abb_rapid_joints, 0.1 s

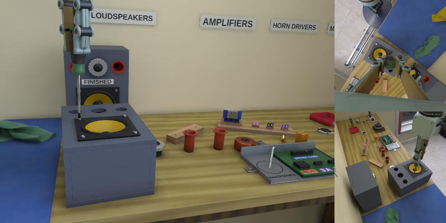R joints 35 17 125 0 38 27, 488 -321 311, 0 0 -100, 88 47 0, 31. Torso joints 157. Camera -162 -335 369, 91 -27 -31, -27 -96 5
MoveAbsJ [35.0,17.3,124.6,-0.1,38.3,26.8], vmax, fine, tool0;
g_MoveTo 30.9;
Set_torso [157.1];

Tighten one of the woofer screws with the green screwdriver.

MoveAbsJ [35.0,17.8,124.9,0.0,37.5,41.7], vmax, fine, tool0;
g_MoveTo 26.0;
